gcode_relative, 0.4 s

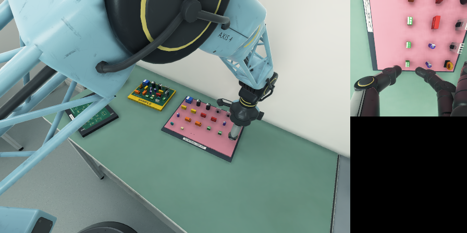R 562 -625 69, 4 -2 -100, 91 -42 5, 30, tips 0 -28 176, 30 122 160, 0 25 178, -30 125 157. Camera 96 -399 674, 66 4 -75, 7 -100 1

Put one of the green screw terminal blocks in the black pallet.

G91 G1 X-0.7 Y1.2 Z-23.0 A0.1 B0.0 C-0.5 S20.7
M100 (thumb) 0.0 3.9 0.1
M100 (middle) 0.0 -4.0 0.1
